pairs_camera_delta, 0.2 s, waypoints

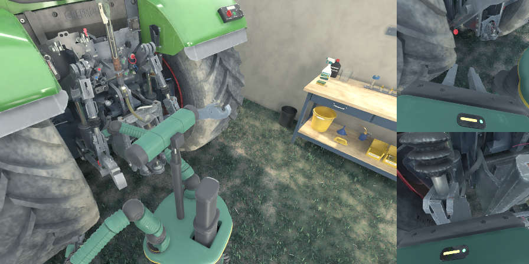R -661 16 1600, -53 21 82, 68 -46 56, 0. L -563 534 1114, -24 -4 97, 96 17 24, 31. Base. Camera 1249, 0 -77 -63

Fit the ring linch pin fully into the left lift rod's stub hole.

R: position x=-12 y=-14 z=+1 rotation rx=+0.5 ry=-4.9 rz=-3.5 | L: position x=+0 y=+0 z=+0 rotation rx=-0.1 ry=+0.0 rz=+0.0 | base forward=+0 left=+0 turn_left=+0.0
